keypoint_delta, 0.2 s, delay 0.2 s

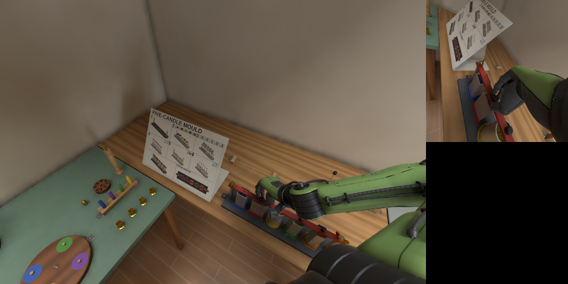R 181 586 315, -5 100 5, -24 -6 97, 18, tips 15 30 124, 24 64 125, 6 64 125, -10 39 65. Base. Camera 1501, 0 69 72, 100 0 0

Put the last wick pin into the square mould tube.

R500476500500501496498501505t500500500i500500500m500499500r500500500 B500500500
